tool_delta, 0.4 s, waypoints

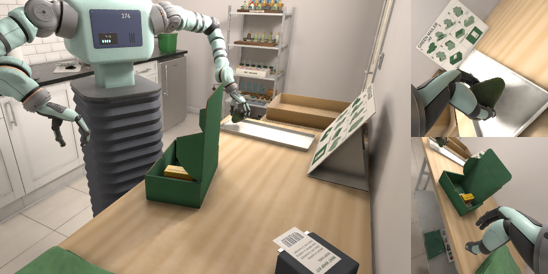R -334 323 668, 6 100 0, 100 -6 5, 40, tips 13 13 104, 18 65 105, 4 66 105. L 168 462 1289, 0 100 0, -82 0 57, 55, tips 13 -6 105, 18 -72 105, 4 -76 105. Base. Camera 528, 1 41 91, 100 -2 0

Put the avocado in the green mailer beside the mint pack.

R500500500500500500501t500500500i500499500m500500500 L549504463500500496485t501484499i499512499m500504500 B500500500
